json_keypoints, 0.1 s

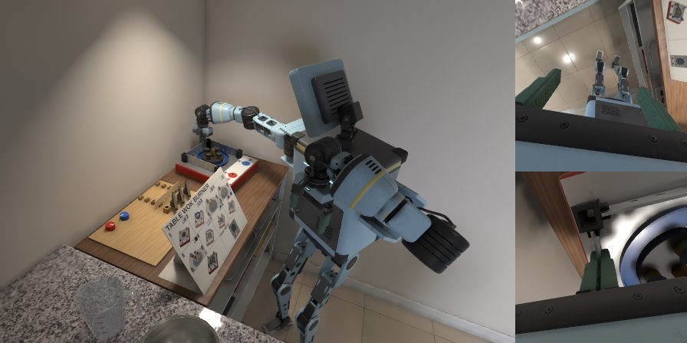R 183 -852 987, 1 0 -100, -49 87 -1, 2. L 326 166 1287, 0 0 -100, 0 -100 0, 110. Base. Camera 834 578 1825, -51 -67 -54, -83 55 10
{"right": {"points": [181.9, -851.3, 1106.8, 188.6, -861.4, 986.9, 177.5, -841.8, 986.7]}, "left": {"points": [326.3, 166.1, 1406.7, 326.1, 100.9, 1286.8, 326.2, 230.9, 1286.5]}, "base": [0.0, 0.0, 0.000]}

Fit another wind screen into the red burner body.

{"right": {"points": [181.9, -851.2, 1106.9, 191.7, -867.0, 987.0, 174.3, -836.1, 986.8]}, "left": {"points": [326.2, 166.1, 1406.7, 326.0, 100.8, 1286.9, 326.1, 230.8, 1286.6]}, "base": [0.1, 0.1, 0.000]}
